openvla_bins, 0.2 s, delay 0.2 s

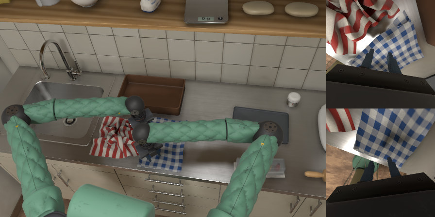R -43 224 1441, 20 58 79, 86 -49 14, 38. L -85 105 1537, 20 57 80, 86 -49 13, 38. Base. Camera 1351, -10 -61 -79

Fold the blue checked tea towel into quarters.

139 129 126 124 110 107 95 125 143 118 123 109 107 95 128 128 128
